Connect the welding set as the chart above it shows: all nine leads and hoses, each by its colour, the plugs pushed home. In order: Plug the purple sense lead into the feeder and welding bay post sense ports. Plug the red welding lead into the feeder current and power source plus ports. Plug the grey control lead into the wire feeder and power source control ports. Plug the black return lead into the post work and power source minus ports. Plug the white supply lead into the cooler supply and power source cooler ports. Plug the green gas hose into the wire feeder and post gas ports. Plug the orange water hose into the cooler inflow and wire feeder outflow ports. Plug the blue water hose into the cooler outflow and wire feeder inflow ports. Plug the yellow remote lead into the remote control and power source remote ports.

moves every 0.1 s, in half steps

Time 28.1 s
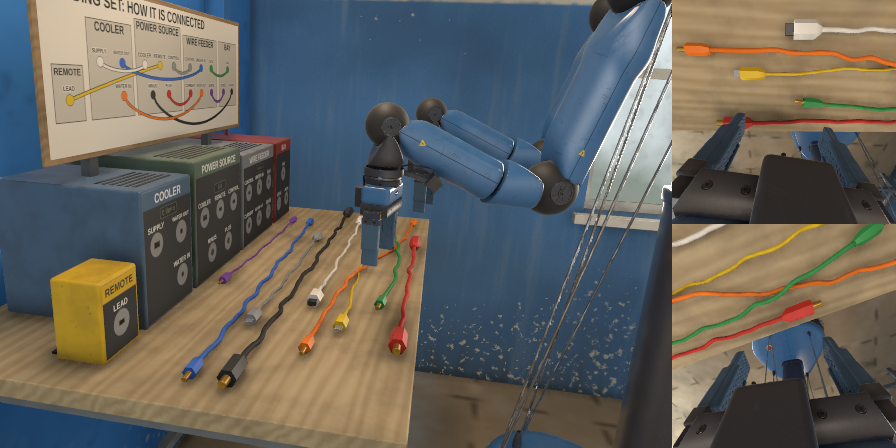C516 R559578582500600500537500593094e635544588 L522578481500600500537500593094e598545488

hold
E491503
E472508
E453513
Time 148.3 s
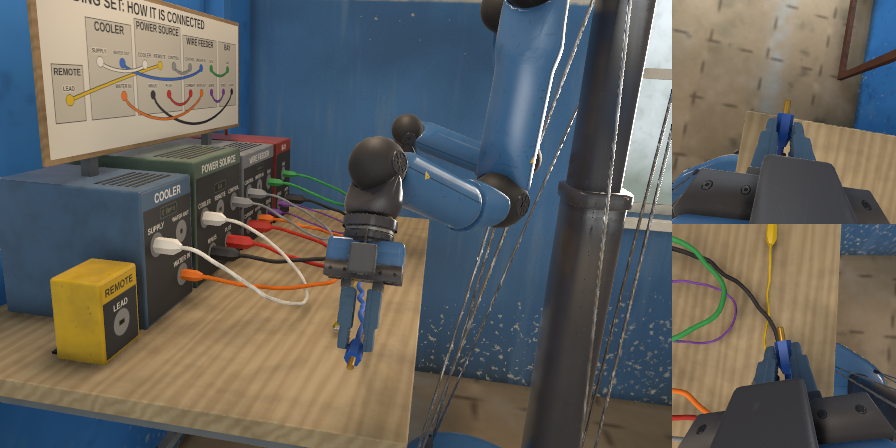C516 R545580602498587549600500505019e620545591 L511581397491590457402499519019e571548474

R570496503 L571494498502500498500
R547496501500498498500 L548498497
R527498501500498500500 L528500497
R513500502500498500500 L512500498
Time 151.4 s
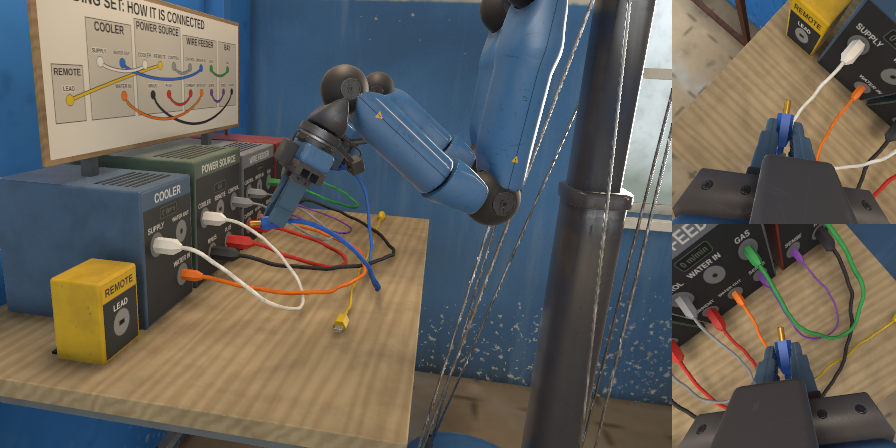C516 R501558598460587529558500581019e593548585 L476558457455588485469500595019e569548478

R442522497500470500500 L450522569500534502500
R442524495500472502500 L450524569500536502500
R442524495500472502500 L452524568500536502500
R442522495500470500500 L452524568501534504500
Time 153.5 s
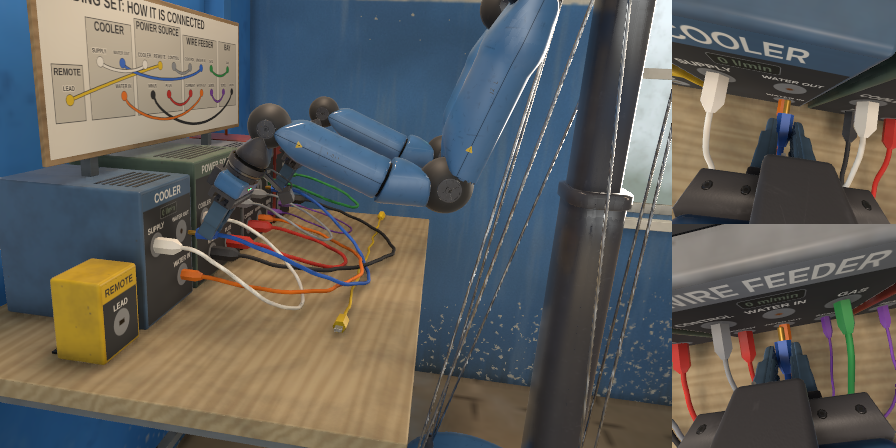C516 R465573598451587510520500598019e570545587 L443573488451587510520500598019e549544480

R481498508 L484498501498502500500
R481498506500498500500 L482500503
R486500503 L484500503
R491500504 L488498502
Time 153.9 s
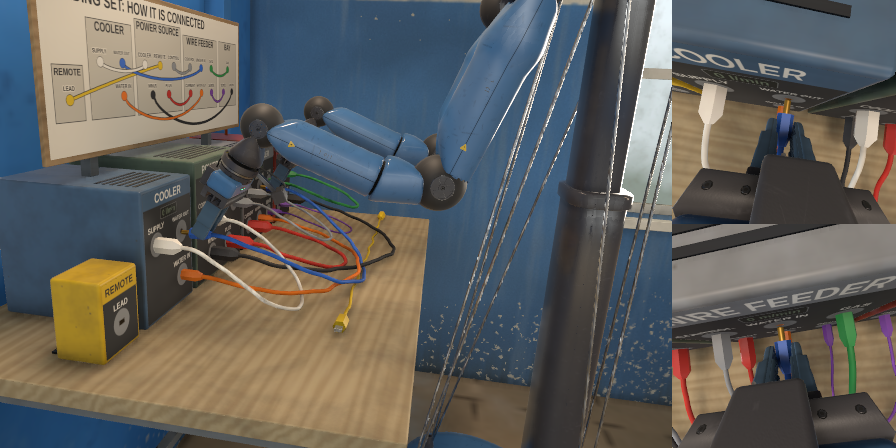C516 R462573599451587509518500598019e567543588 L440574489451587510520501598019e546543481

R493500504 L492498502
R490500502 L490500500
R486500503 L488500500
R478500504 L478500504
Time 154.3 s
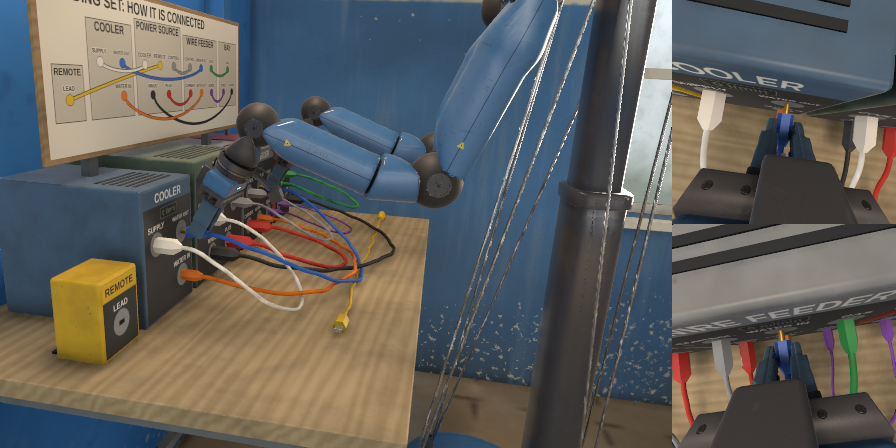C516 R459573600451587509518500598019e565543588 L438573489452587510521501598019e544542481

R469500506 L467500507
R459500510 L459500508500500502500
R453500509 L453500509
R445500511 L447502508
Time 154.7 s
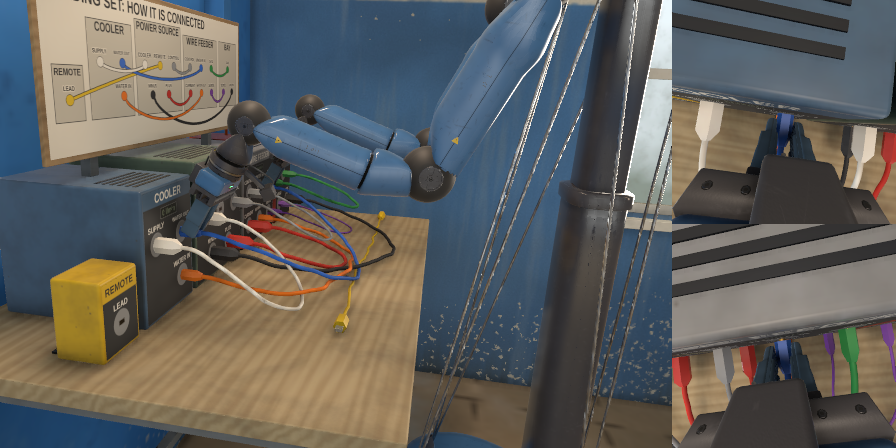C516 R457573600453588509518500598019e559540589 L436573490454588509521500598019e539540481

R443500511 L441502510
R443500511 L441500510
R447500510 L445500509
R465500507 L462500505
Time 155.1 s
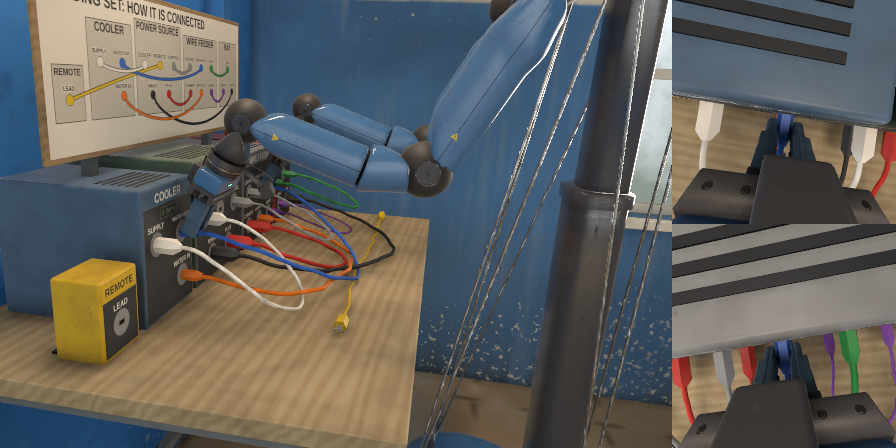C516 R456573600455589509518500598019e557539589 L435573490456589509520500598019e536539481

R482500503 L480500502
R496500501 L494502499
R506500499 L502502498
R506500499 L502502498
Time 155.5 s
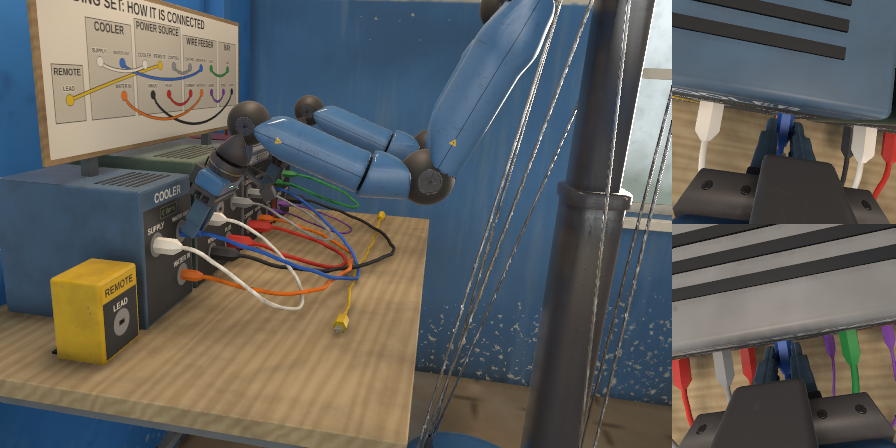C516 R456573600452587509518500598019e562542589 L436573490452587510521500598019e541541481

hold
hold
R502498500 B500500500
L502500500
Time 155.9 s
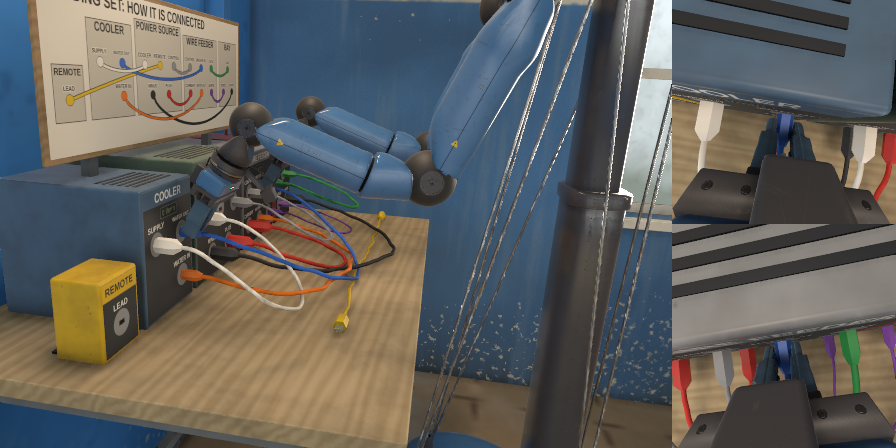C516 R456573600451587509518500598019e562542588 L436573490451587510521500598019e542542481

hold
hold
R502498500500500500513 L500500500500500502513
hold
hold
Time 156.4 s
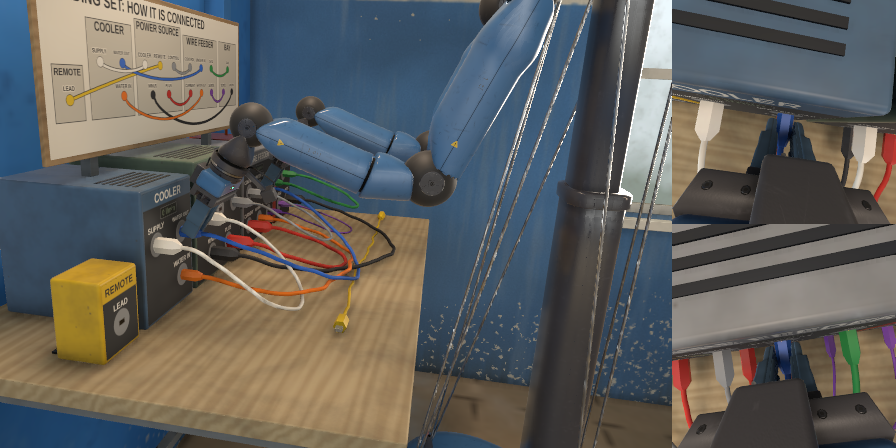C516 R456573600451587509518500598019e562542588 L436573490451587510520500598019e542542481

hold
hold
L500500500500500500500
hold
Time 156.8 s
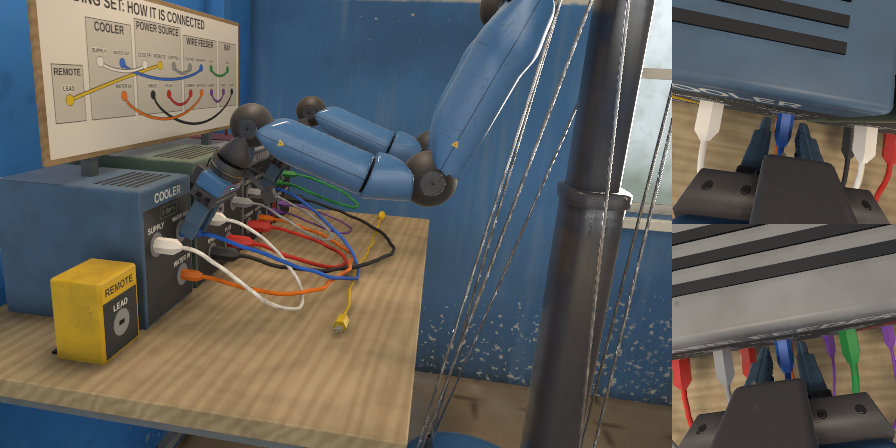C516 R457573600451587509518500598032e562542588 L436574490451587510520500598032e542542481

hold
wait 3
R500500502 L502498502
hold
hold
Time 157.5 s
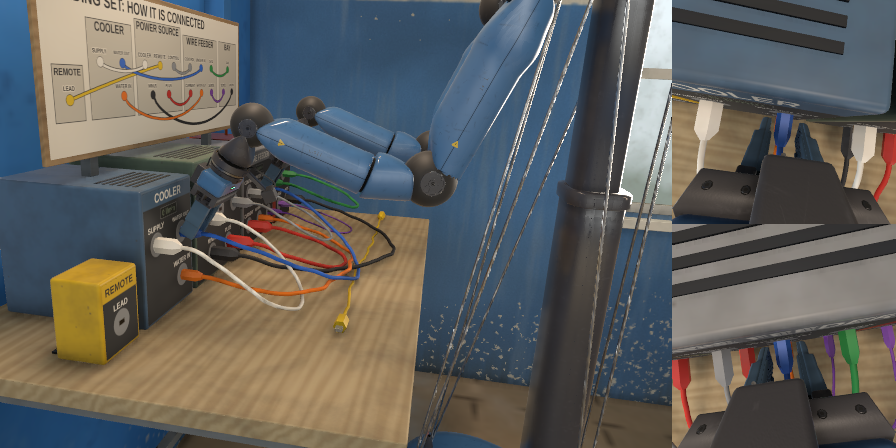C516 R457573600451587509518500598032e562542589 L436573490451587510520500598032e542542481

R508490498 L507490496
R517480495 L515480495
R527468495500502500500 L527468493500498500500
R537458501500506500500 L535458491500494500500
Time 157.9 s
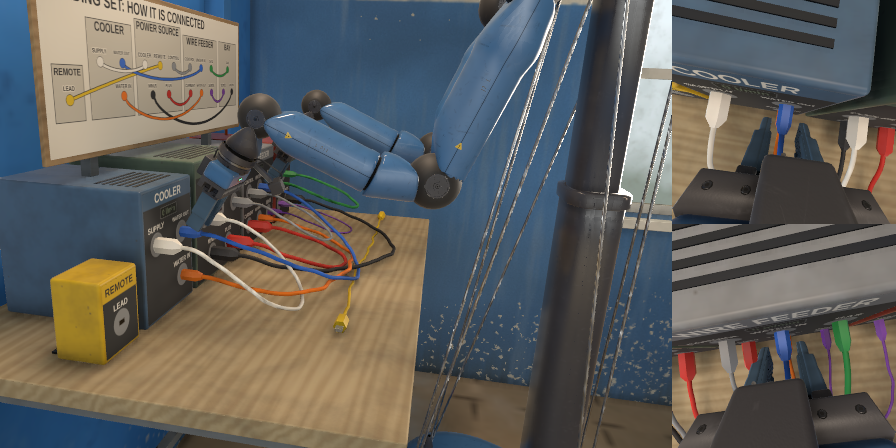C516 R461568600451587510520500598032e565543588 L440568489451587509519500598032e544543481

R550466517500516500500 L545466491500484500500
R561484531500526500500 L553482492500474500500
R563500541500532500500 L555498489500468500500
R560508545500534500500 L553506490500466500500
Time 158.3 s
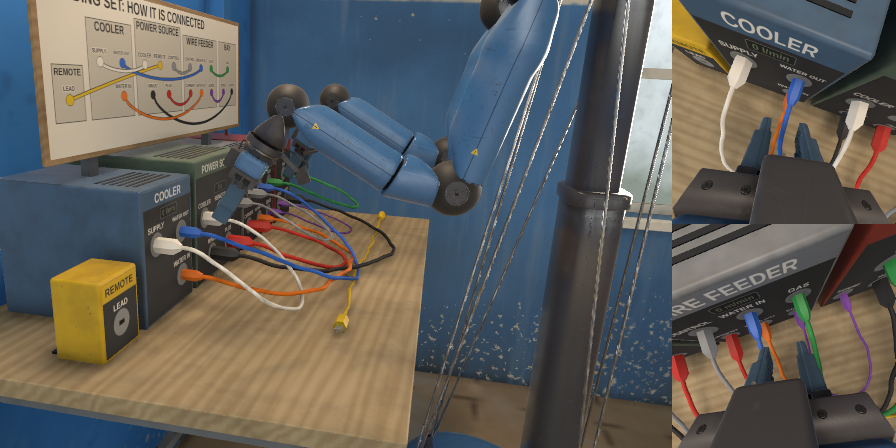C516 R474565607454587519539500592032e573545588 L452565486450587499499500600032e553545481

R558512546500534500500 L549510490500466500500
R560512545500534500500 L549512490500466500500
R560512545500534500500 L549512488500466500500
R560512545502536500500 L551510490500466500500
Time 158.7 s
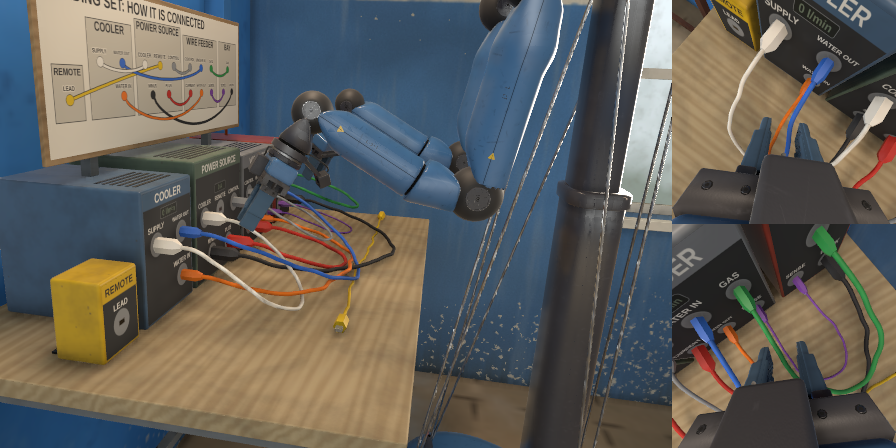C516 R487568617460587530562501579032e582547588 L463567484452586486473500596032e563548482

R560512545502536500500 L551510490500466500500
R560512545500534500500 L551512490500466500500
R560514545500534500500 L551516490500464498500
R560514545500534500500 L551520490500464498500
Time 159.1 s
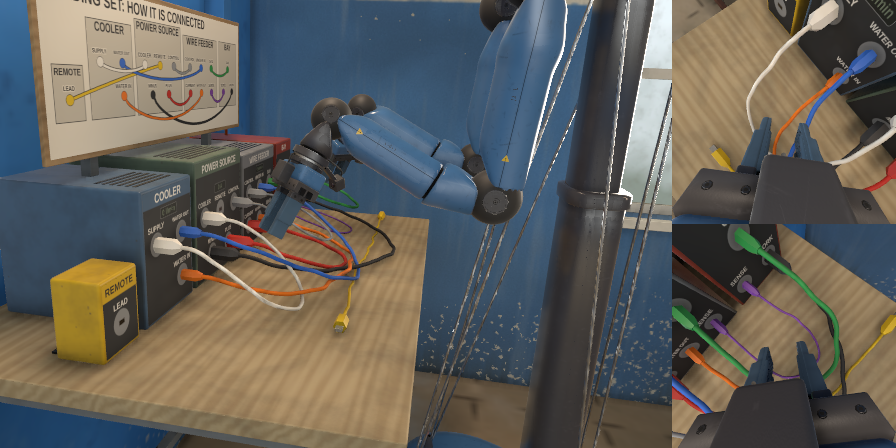C516 R501571628470586540581501559032e590548587 L474571482457587474448500585032e571548481

R560516545500534498500 L551528490500466500500
R560516545500536498500 L551532490500466500500
R559518543500536500500 L551532490500466500500
R559518543502534500500 L551534490500466500500
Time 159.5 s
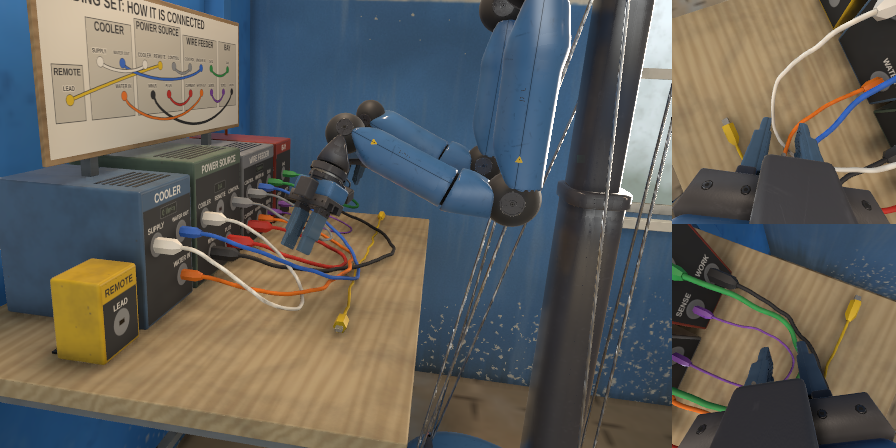C516 R514575638482587546594501535032e596549586 L486578480466586463427500568032e579549479

R559524543502534500500 L553534490500466500500
R559530543500534500500 L551534492500466500500
R557536542500534500500 L549532492500466500500
R555540540502532500500 L547530491500468500500
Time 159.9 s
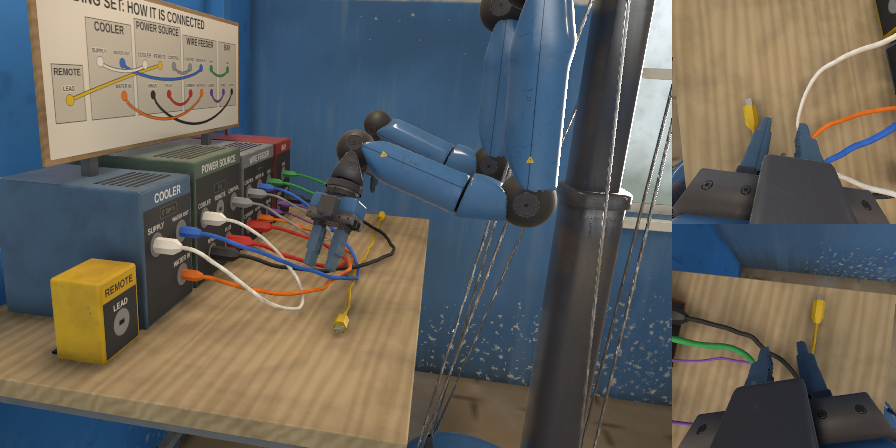C516 R527582648495587550600501510032e600549584 L497585478476586455412500547032e584548477

R552540539502530500500 L545532491502470498500
R552540535500528500500 L544530493502472500500
R545538532500526500500 L540526494500474500500
R538532527500522498500 L533522493500478500500
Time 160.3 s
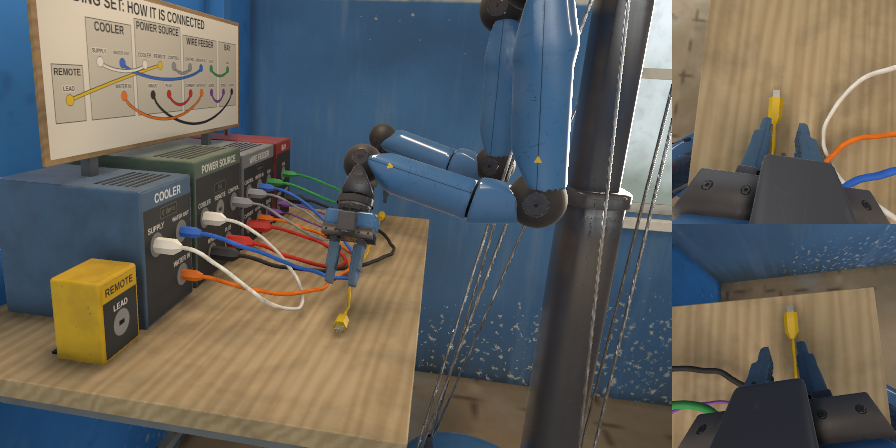C516 R538591655505587550599500489032e601548583 L506591476486586452404500527032e588548475

R526520519500516500500 L522514496500484500500
R516512511500510500500 L514508497500490498500
R509506504 L508504498
L502502500
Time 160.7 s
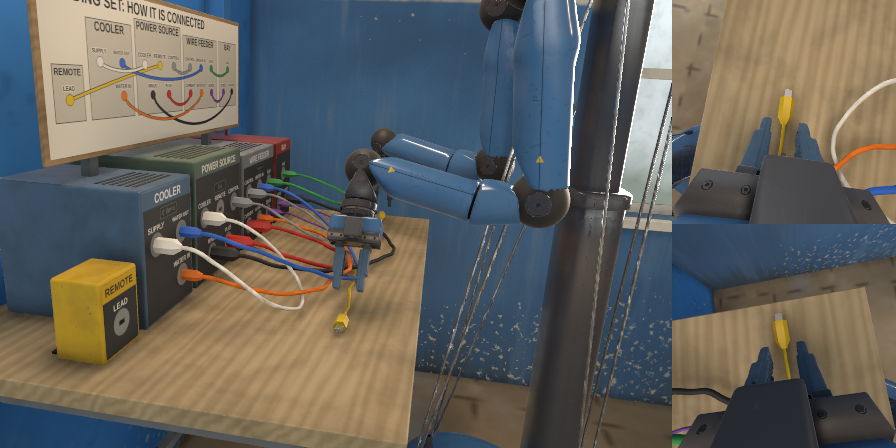C516 R541594658509587549598500482032e601548583 L509593476490586451402500521032e589548475

hold
hold
R499504506 L499506494
R499512515 L495514487500498502500
R501524526 L491524475
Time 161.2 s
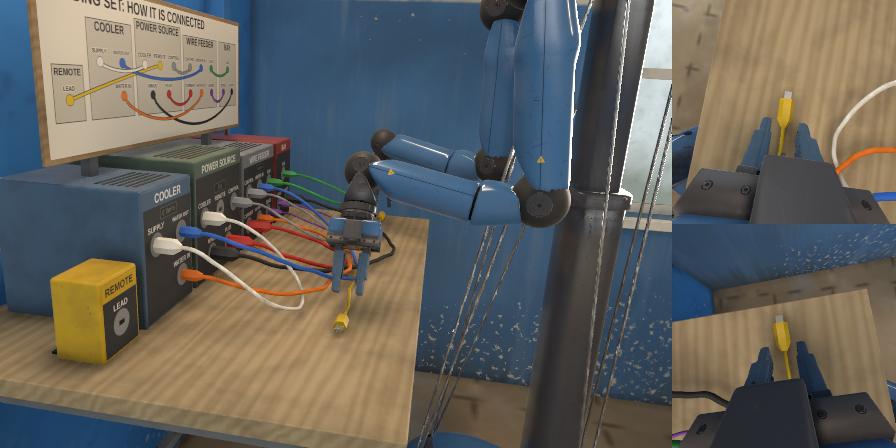C516 R541595659509587549598500483032e600548583 L508595474490586451402500521032e589548475

R502534532 L490534469500496500500
R502538530 L491538473
R502536520 L492536481
R500528512 L498528488
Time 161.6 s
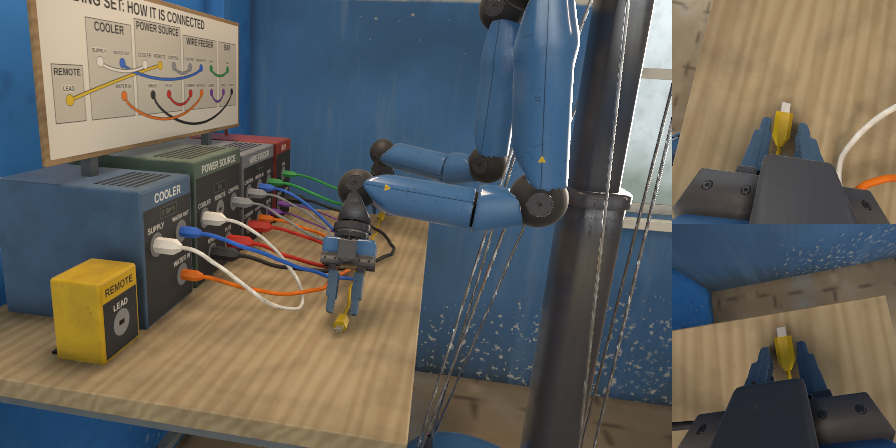C516 R541603665509587549598500482032e597549585 L506603469491587451402500519032e589548476

R501520506 L501520494
R502510502 L500510498
hold
R500500500 L500500500
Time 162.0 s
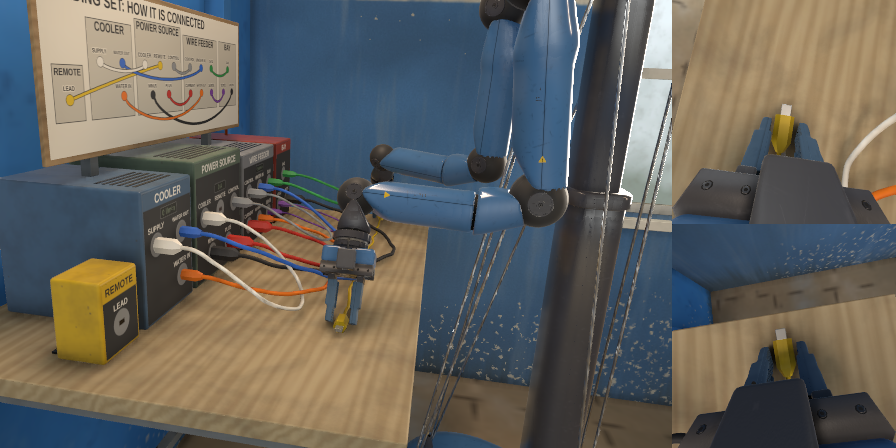C516 R541606666509587549598500483032e597549585 L506606468490586451402500519032e589548476

R500500500500500500468 L500500500500500500468
hold
hold
hold
hold
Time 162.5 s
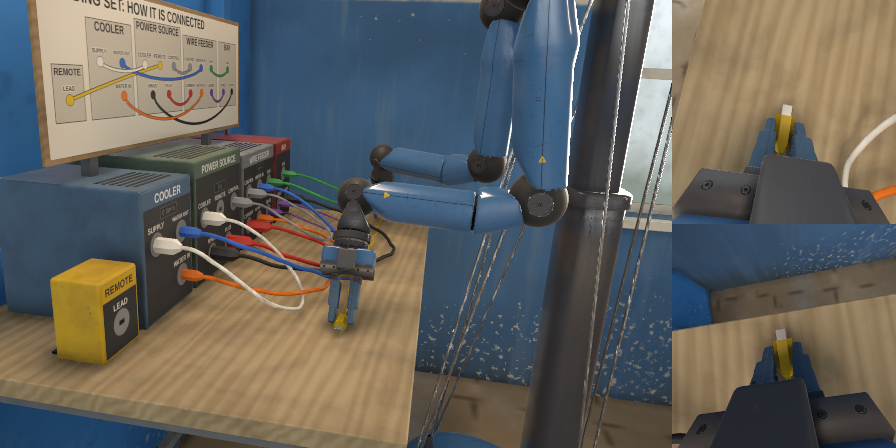C516 R541606666509587549598500483023e597549585 L506606468490586451402500519022e589548476

hold
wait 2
R501492496502500500500 L501492496
R504482489504500499500 L502482489498498500500
R506468476506502499500 L504470481496498501500
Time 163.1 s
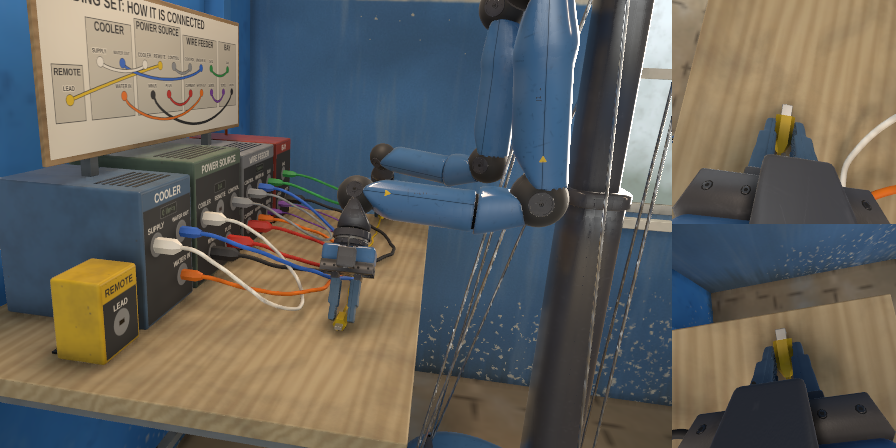C516 R542605665509586550598500483022e598549584 L506605467491586451402500519022e589548476

R510456466508502498500 L506456470494500501500
R521444453509502496500 L512444459490498500500
R532438443513504495500 L519438451486496501500
R543444439515506495500 L528444446484494499500
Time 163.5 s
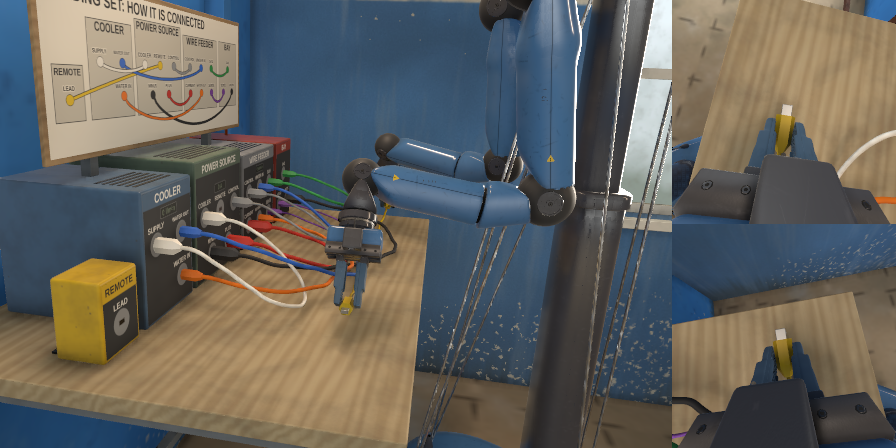C516 R546592655512582557598499481022e607548579 L509592459491583445401501517022e593547477

R557454438517506493500 L536454444481492496500
R568464442517506493500 L545462448478492494500
R577472446515504493500 L556470452480492494500
R584478453513504493500 L565478459482494493500
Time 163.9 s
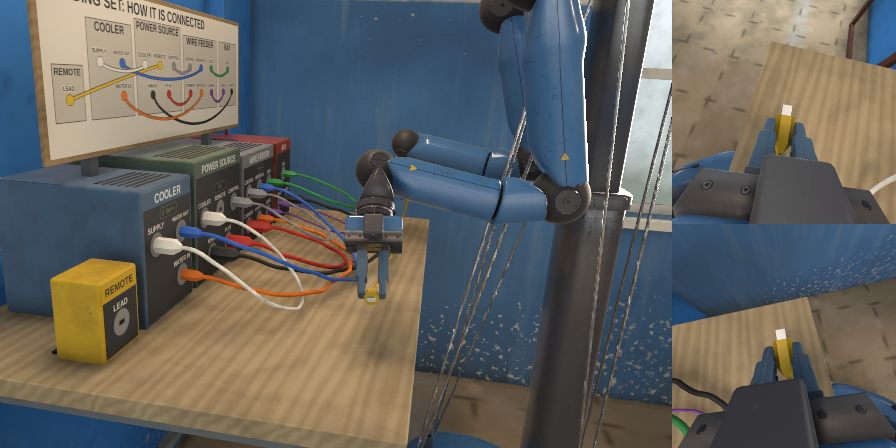C516 R560584642518573566597497477022e625543575 L519584447498574433401507511022e600546477

R584484461509502496500 L571484466485494495500
R576490471507500496500 L562488474487496496500
R561494480506500497500 L549492480491496496500
R540496488 L534496487495496497500
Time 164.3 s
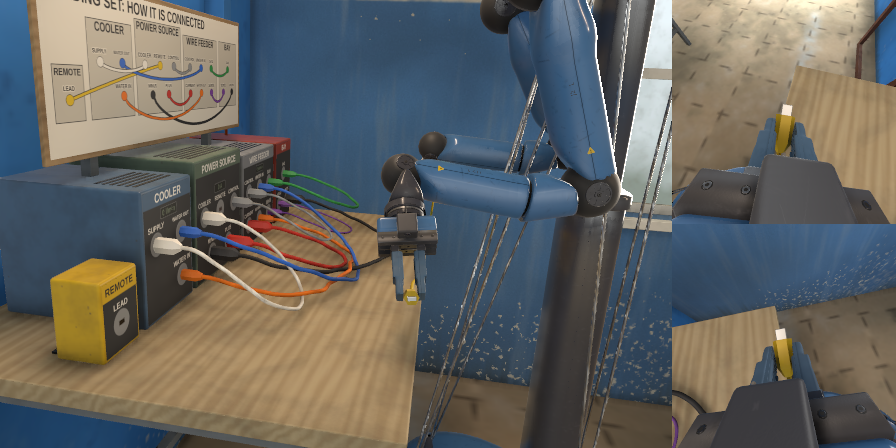C516 R577581635520569570597497476022e642535574 L533581441503568426401511506022e611542476

R521496492502500500500 L519496494496498499500
R509498496 L507498496
hold
L500500500
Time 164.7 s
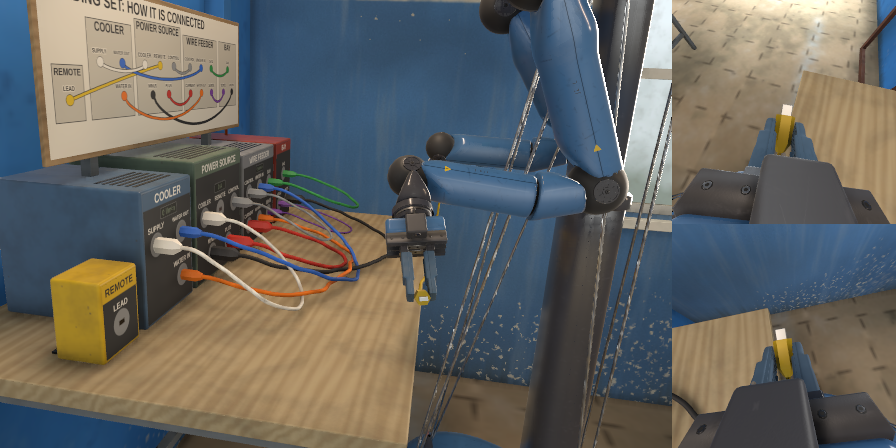C516 R580581634520568570597497476022e646533574 L536581440504566425401512505022e613541476

R500500500
hold
hold
hold
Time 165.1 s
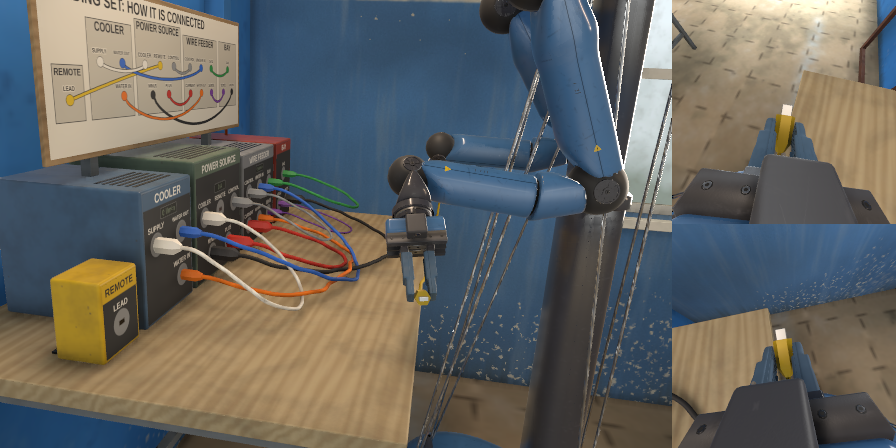C516 R580581634520568570597497476022e646533574 L536581440504566425401512505022e613541476

R493498493500498500500 L494498499500502500500
R483494485500494500500 L487494498502504500500
R469488476500488500500 L477488498502508502500
R454484464498482502500 L465484499502512502500
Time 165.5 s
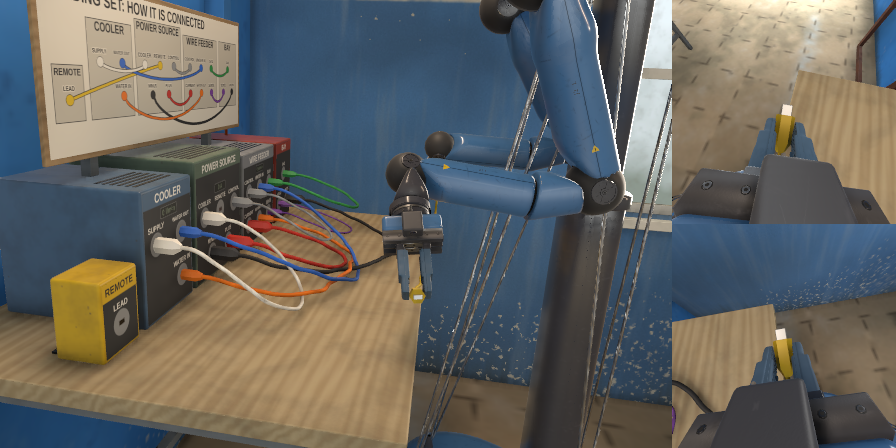C516 R576579630516568571598497481022e646534581 L533579440501567426401511509022e612541477

R439480451496478503500 L453478499504516501500
R429476441494474503500 L445474499506520501500
R424474435494470503500 L440474495506520501500
R420474434495470505500 L438474496506520501500
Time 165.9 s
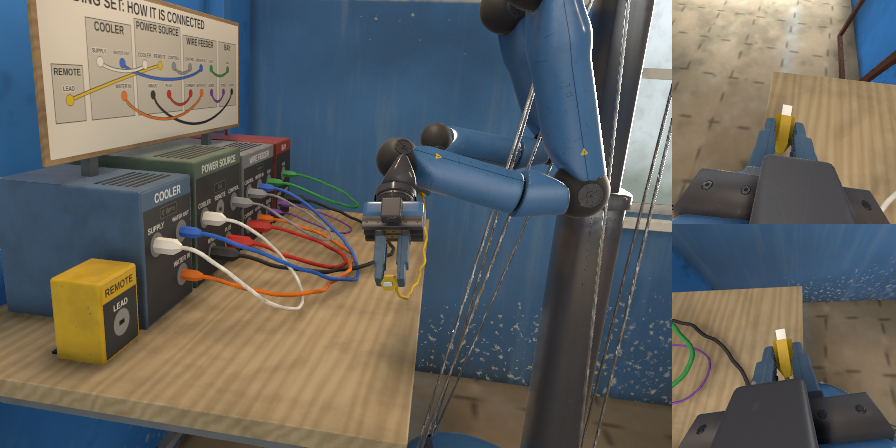C516 R562574618500570571600499501022e638537597 L521574439491570429403510523022e606544479

R420472434494470503500 L438472496506522501500
R422472434494470503500 L440472497506522501500
R424474433494468501500 L440472497506524501500
R424474435496468501500 L442472497506526501500
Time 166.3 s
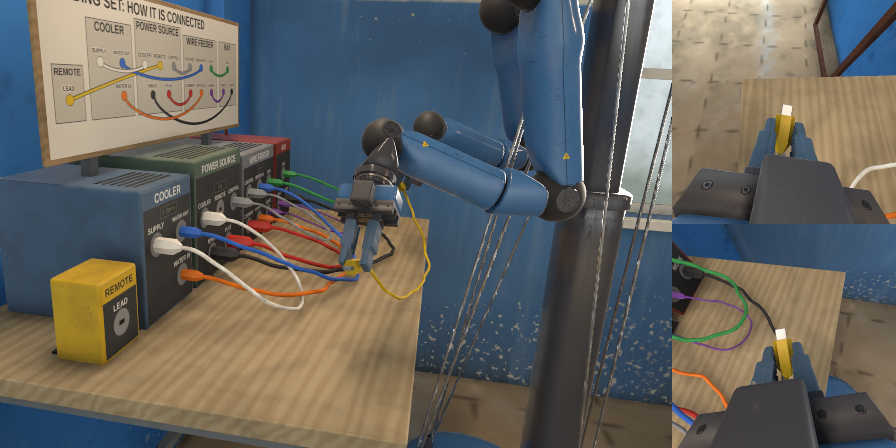C516 R544568603482573566597501524022e624543600 L507568438479573436409508540022e597546481

R422472436496470501500 L442474497506528501500
R422472434496470499500 L440474497506530499500
R424474433495470497500 L438472498506530499500
R424474435495470497500 L438472498506530499500
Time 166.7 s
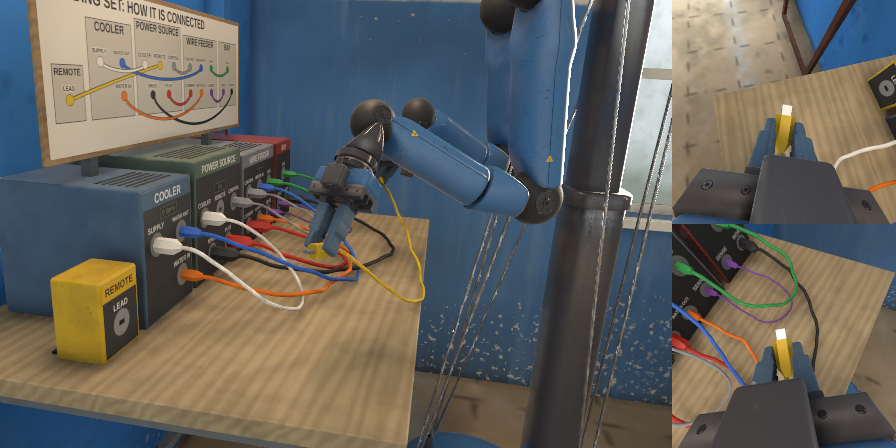C516 R529563590470575559590501544022e609547593 L496563438467576444418507557022e587548481

R422474436496470499500 L440474497506530499500
R424478433496468499500 L441478499506530499500
R424486433495468497500 L443486499506532497500
R426494435495470497500 L443496499506534497500
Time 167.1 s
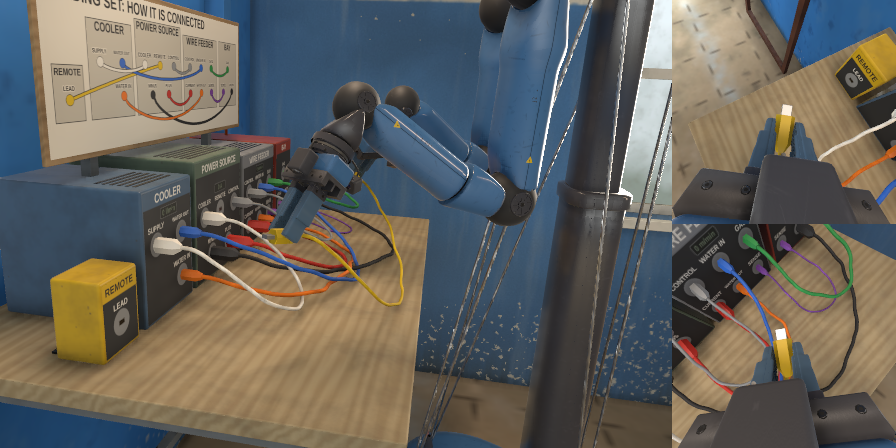C516 R512558575459577548577501564022e594549584 L482558437456579457434505575022e575549479

R431504440495472497500 L445506499504534499500
R434512444495474495500 L449514498504534497500
R436514445495474495500 L451518499504536497500
R436516443495474495500 L451518499504536497500
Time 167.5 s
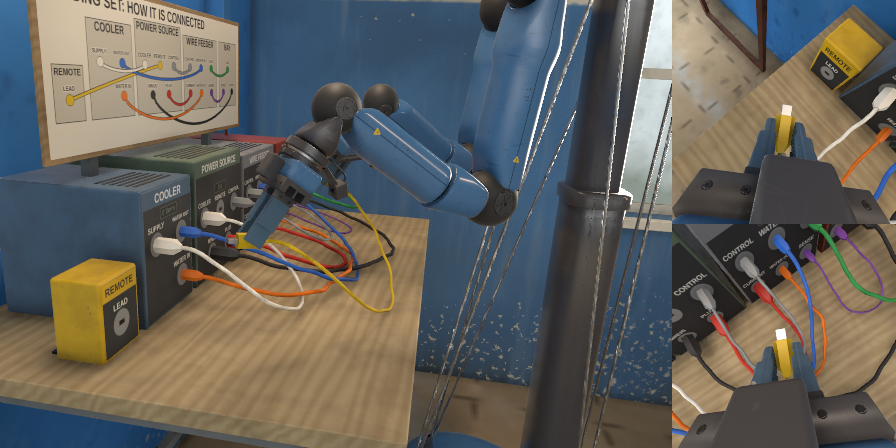C516 R494560560452581535560501580022e583547578 L468561437448581474460503592022e567548476

R436516443495474495500 L451520499503534495500
R436516445497474494500 L451520499503534495500
R438518445497474494500 L451520499503534495500
R438518443497474494500 L451520499503534495500
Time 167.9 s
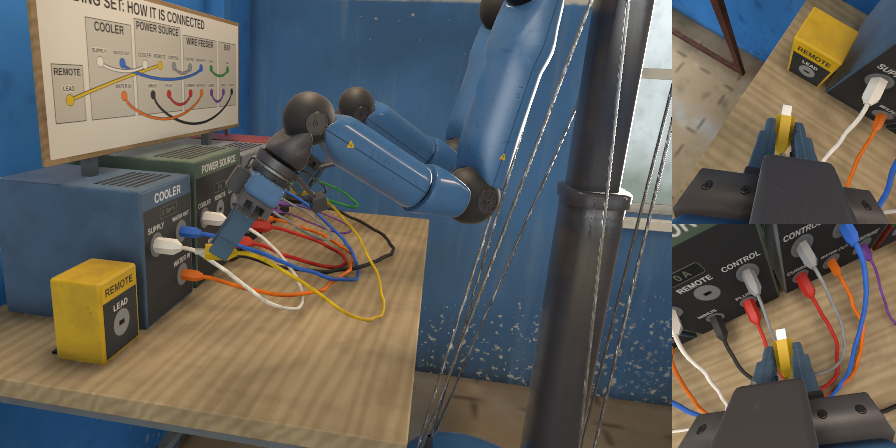C516 R480564547450584523543500590022e573544572 L457565437446584491486502599022e557546471

R436516445497474494500 L451520499503534495500
R436516445497474494500 L451522499501534496500
R435518452497476496500 L449542500501532496500
R435520462497480496500 L447564502501526496500
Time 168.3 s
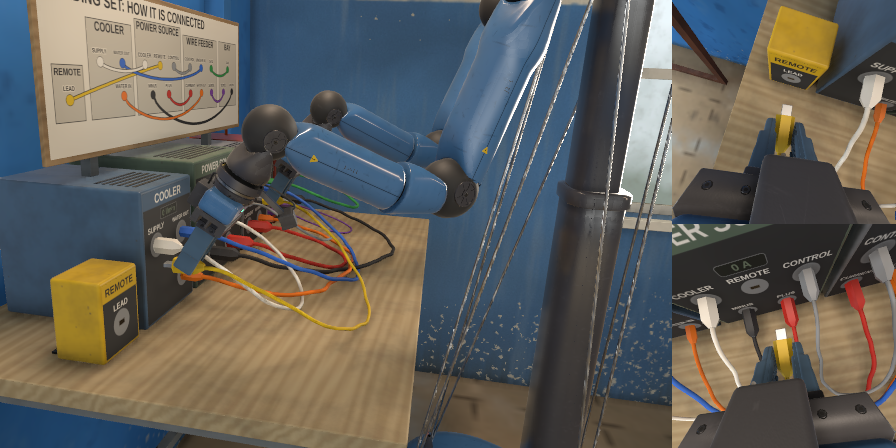C516 R466568535450586512525500597022e562539566 L446572436449586506512500599022e546542465

R447520480500488498500 L454578505500516498500
R461516498 L463586507500506500500
R471514506 L471576508
R473512507498500500500 L473558507
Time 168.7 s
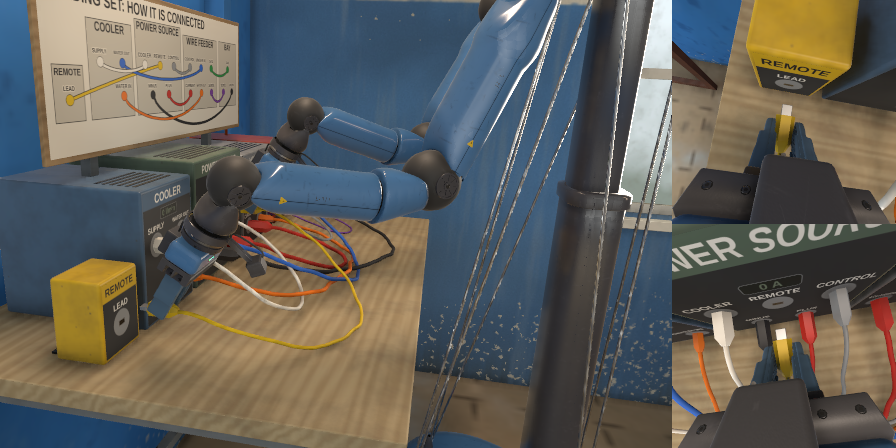C516 R455572532451586510519500598022e554535563 L436590437451586510519499598022e539539463

R477510507 L477536507
R481506506 L483518505
R490504502
L498500500
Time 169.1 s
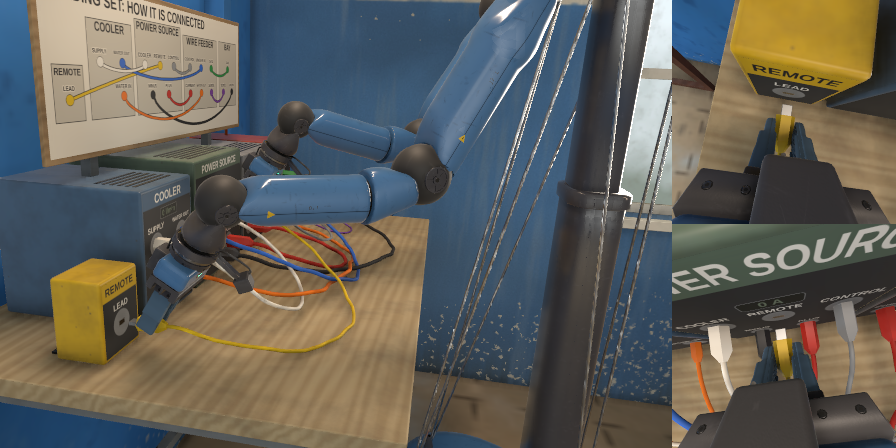C516 R451574534451587509519501598022e551533563 L432596438451586510519500598022e535537463

hold
hold
R493498504 L494498501500502500500
R485496505500498498500 L486500501
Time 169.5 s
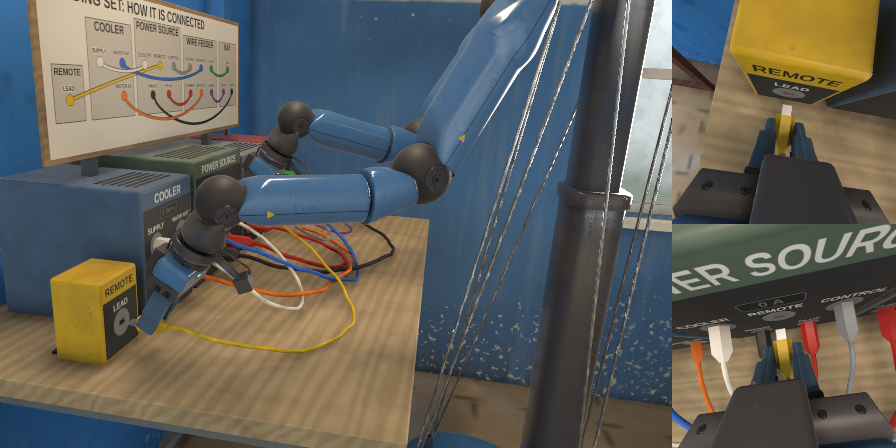C516 R451574534451587509519501598022e551533563 L432596438451586510519500598022e535537463

R483496505 L484500501500502498500
R485500505 L486500503
R488500502 L488500502
R492498502 L490500502
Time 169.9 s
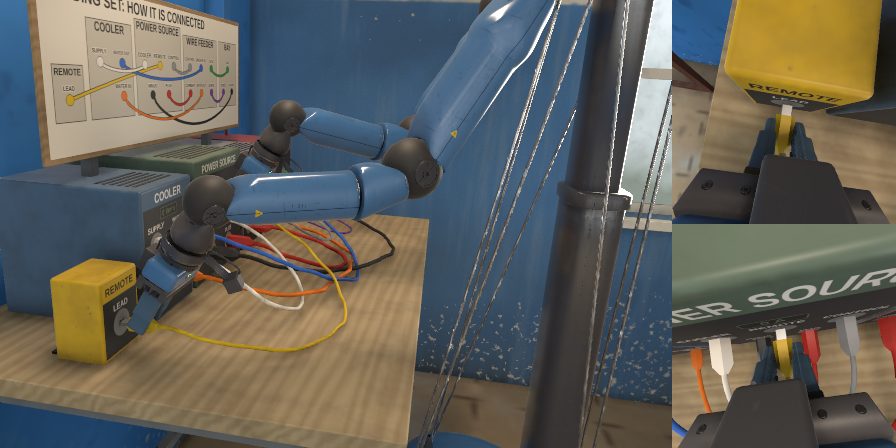C516 R447574535451587508519501598022e548531563 L428596439452587511520499598022e531534462

R494500501 L492498502
R490500502 L490500502
R482500503 L482500503
R473500505 L474500505
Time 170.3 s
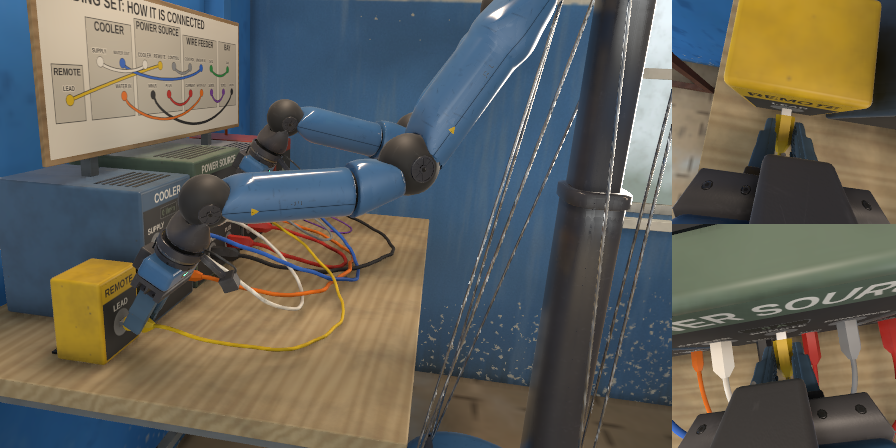C516 R446573535452587509519501598022e546530563 L427596439452587511520499598022e529533461

R463500507 L465500507
R455500509 L457500508
R445502511 L451500510
R445500511 L447500510
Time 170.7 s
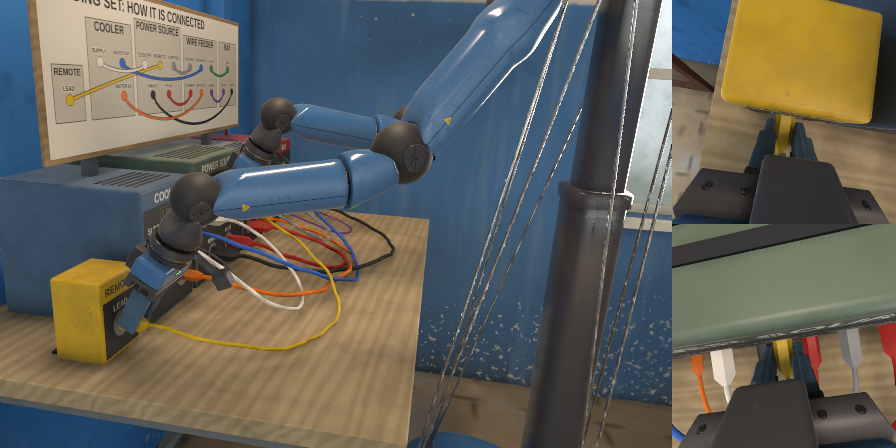C516 R444573535454588509519500598023e542526562 L425596439453588510520499598022e524529460

R445500509 L447500508
R449500508 L452500507
R466500504 L468500504
R484500501 L488500500
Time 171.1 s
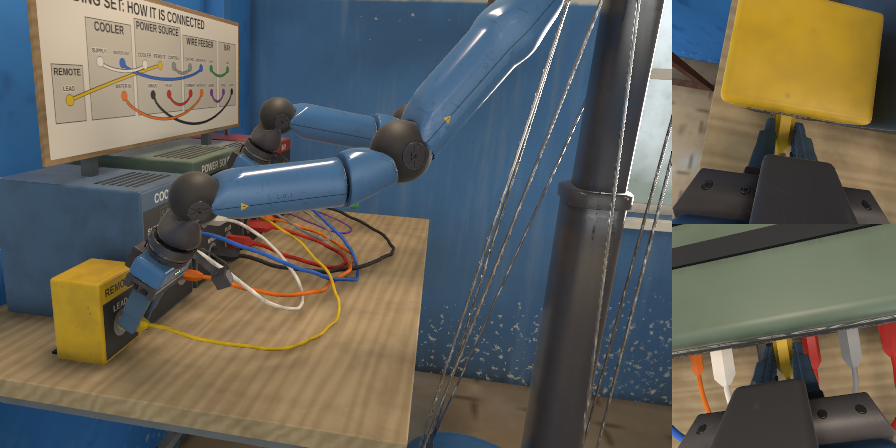C516 R444573535454588509519500598022e542527562 L425596439454588510520499598022e524529460

R498500500 L498500498
R506500501 L506500499
R506500501 L504500501
hold
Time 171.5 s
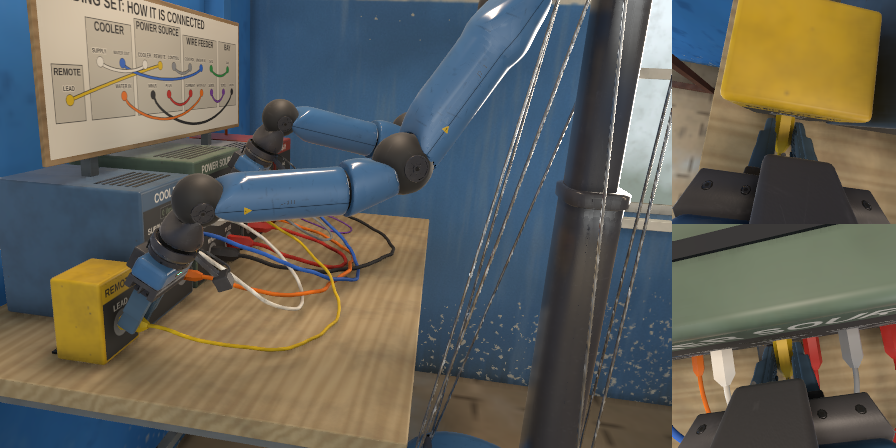C516 R444574535452587508519501598022e545530563 L425596439452587510520500598022e528533462

hold
R504496499 B500500500
hold
hold
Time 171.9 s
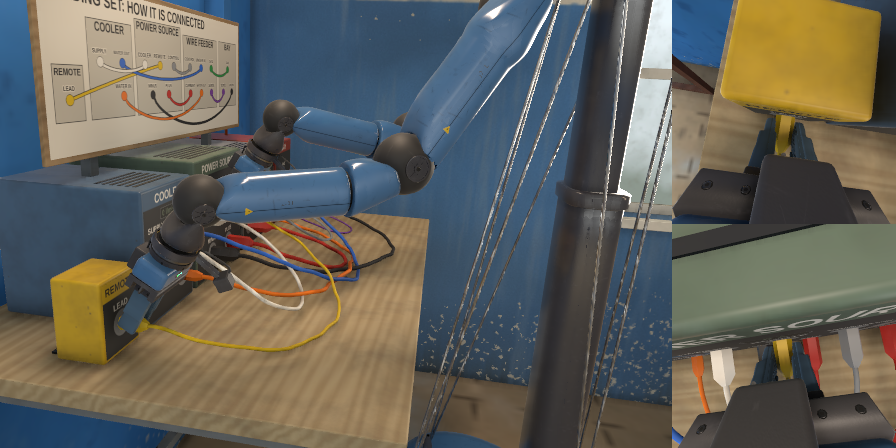C516 R444574535451587509519501598022e545530563 L425596439451587510520500598022e528533462

L503498504
R502498500
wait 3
R502498502500500500513 L503498504500502500513
hold
hold
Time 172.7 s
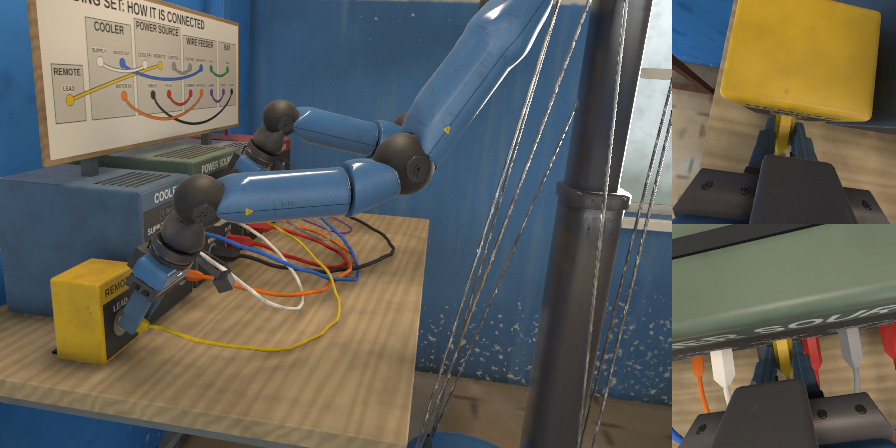C516 R444574535451587509519501598022e545530563 L425596439451587510520500598022e528533462

hold
hold
hold
hold
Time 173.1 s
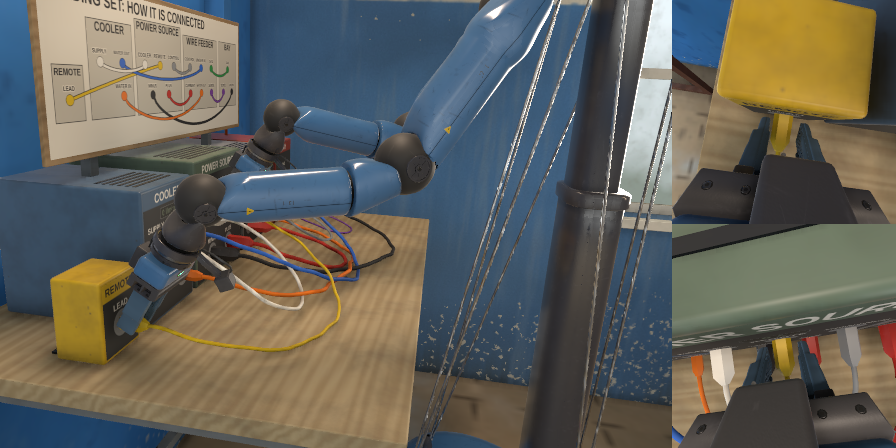C516 R444573535451587509519501598035e545530563 L426596440451587510521500598035e528533462

hold
R508492498 L509492496
R518482496 L517482493500498500500
R528468496 L527468493
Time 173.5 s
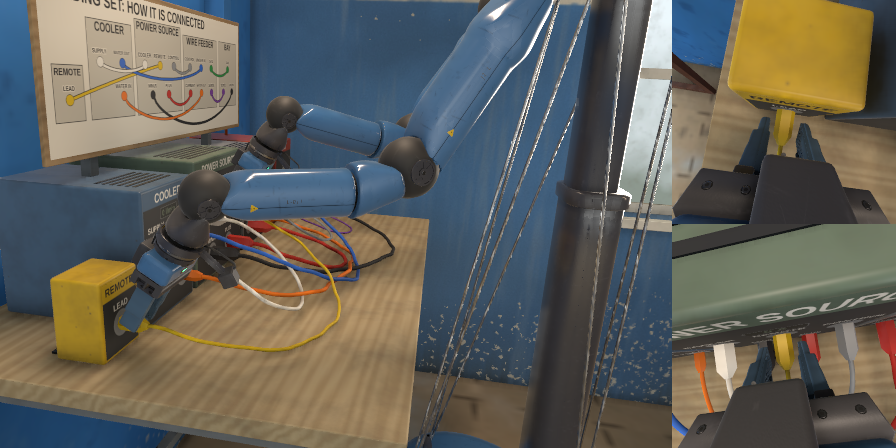C516 R447571535451587509519501598035e547531563 L428593439451587510520500598035e530534462

R535458501 L533454491
R547456513 L542442487
R560460527 L549434482
R569468541 L557432478
